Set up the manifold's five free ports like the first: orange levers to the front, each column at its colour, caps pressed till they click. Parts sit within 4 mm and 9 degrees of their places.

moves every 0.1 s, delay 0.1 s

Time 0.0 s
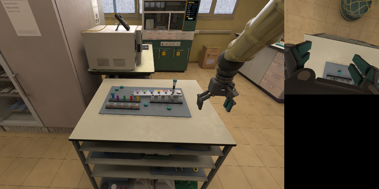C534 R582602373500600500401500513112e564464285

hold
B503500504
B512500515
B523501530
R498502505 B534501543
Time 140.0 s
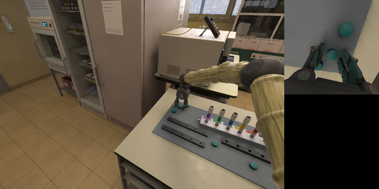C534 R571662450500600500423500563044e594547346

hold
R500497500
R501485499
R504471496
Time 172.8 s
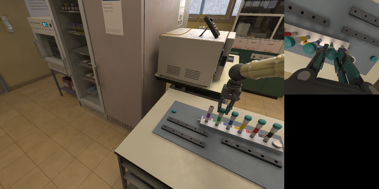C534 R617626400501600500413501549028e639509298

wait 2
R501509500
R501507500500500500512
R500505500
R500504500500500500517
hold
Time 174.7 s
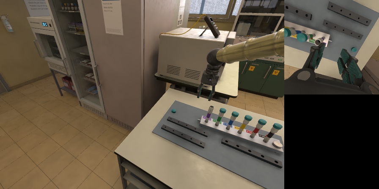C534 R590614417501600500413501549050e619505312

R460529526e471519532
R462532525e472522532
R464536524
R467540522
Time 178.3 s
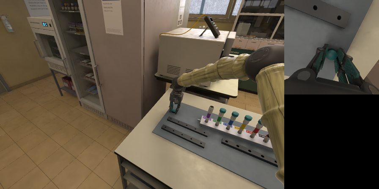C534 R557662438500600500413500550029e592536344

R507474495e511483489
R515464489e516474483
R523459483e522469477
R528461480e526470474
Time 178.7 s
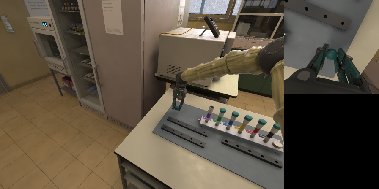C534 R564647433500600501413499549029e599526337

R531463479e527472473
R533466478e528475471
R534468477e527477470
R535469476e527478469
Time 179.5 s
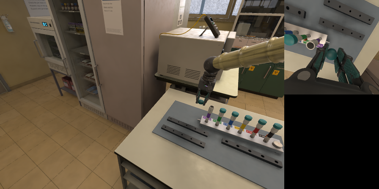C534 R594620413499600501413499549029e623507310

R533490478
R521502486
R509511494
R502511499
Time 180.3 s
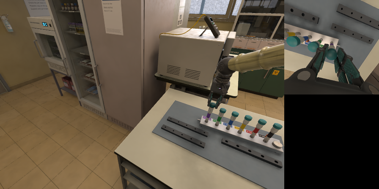C534 R604621407500600500413500549029e629506304

hold
R500500500
hold
R499503500
R498506501
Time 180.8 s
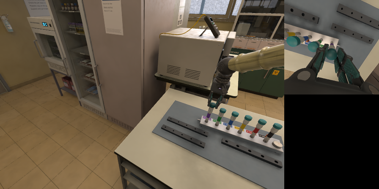C534 R604622407499600500413500550029e629506304

R498508501
R499508500
R500508500
R500508500
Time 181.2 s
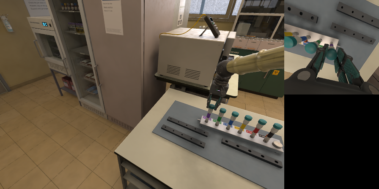C534 R603626407499600500413500550029e629507306

R499508500
R499509499
R500509500
R500510500
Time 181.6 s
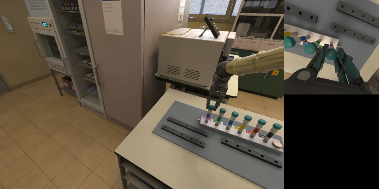C534 R603626407500600500413500550029e629507306

R500511500499500500500
hold
R500512499
hold
hold
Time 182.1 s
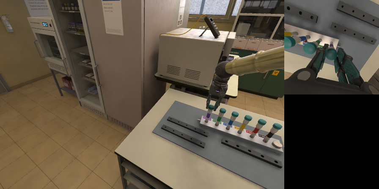C534 R603626407501600500413500549029e628507307

R501512500
hold
hold
R500509499
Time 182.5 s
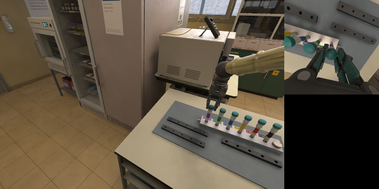C534 R603626408500600500413500549029e628507307

R500507499499500501512
R500506499
R500504499500500500517
hold
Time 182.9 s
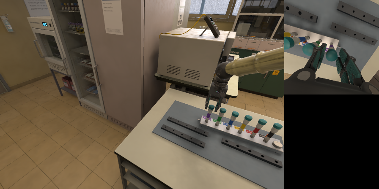C534 R603628407500600499413500550045e628508306

R499496500
R499491500
R499484500
R499474497
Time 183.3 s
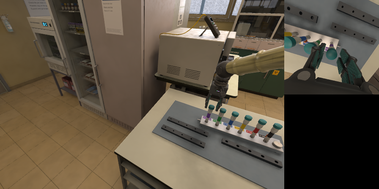C534 R603625407500600500413500550046e628507306

R498466493501500500534e503486483
R497466490e504486481
R497472488e502487483
R498481492e501491489
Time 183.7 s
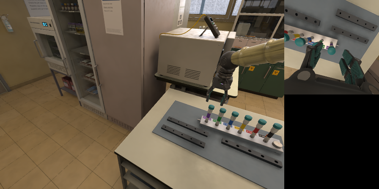C534 R602611404500600501413499549074e629501299

R498489496
hold
R499499500
R500499500
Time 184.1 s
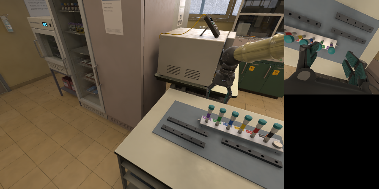C534 R602607402500600501413500549080e629498296

hold
hold
hold
hold
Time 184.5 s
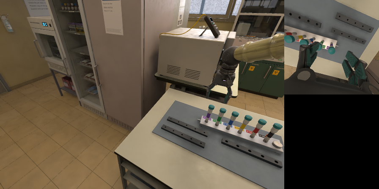C534 R602607402500600501413500550080e629498296

hold
hold
hold
hold
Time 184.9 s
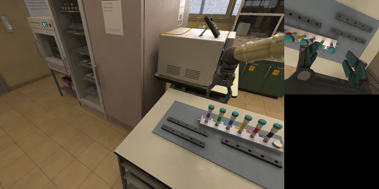C534 R602607402500600501413500550080e629498296

hold
hold
hold
hold
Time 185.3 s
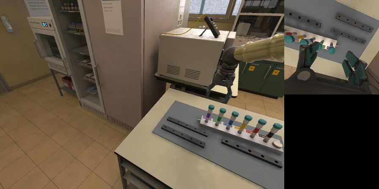C534 R602607402500600501413500550080e629498296

done
